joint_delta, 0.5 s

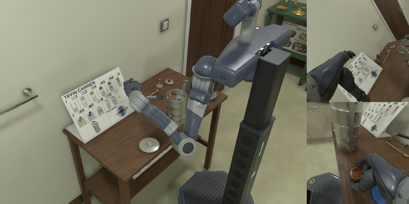R joints 93 33 -117 91 75 -60 -37, 316 -106 28, -36 31 -88, 65 76 0, 39, tips 15 10 124, 15 84 126, 6 44 74, -10 40 66, -21 39 59. L joints 95 37 -39 110 94 -95 -43, 374 364 356, 41 -28 -87, -71 50 -50, 96, tips 15 28 114, 21 -121 115, 4 -122 116, -13 -122 112, -28 -118 91. Torso joints 665. Base. Camera -492 1180 1255, 53 -58 -62, -74 -67 0

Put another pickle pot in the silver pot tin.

R500500500500500500500487t500509500i500490500m500500500r500500500l500500500 Lt500500500m500500500r500500500l501500500 B500500500
